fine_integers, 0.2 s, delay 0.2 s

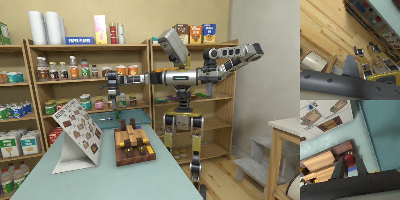R 412 -394 194, 0 -1 -100, -91 -42 0, 28. L 380 200 288, 0 0 -100, -48 -88 0, 0. Base. Camera 1285 192 439, -92 -35 -20, -34 94 -4
41164,-39445,19355,26430,-16882,81,2808,37998,20013,28766,-30422,7768,-46,0,0,0,0

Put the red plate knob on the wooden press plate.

42942,-30776,19409,30048,-9142,134,0,38006,20025,28769,-30428,7769,-49,0,1,2,2
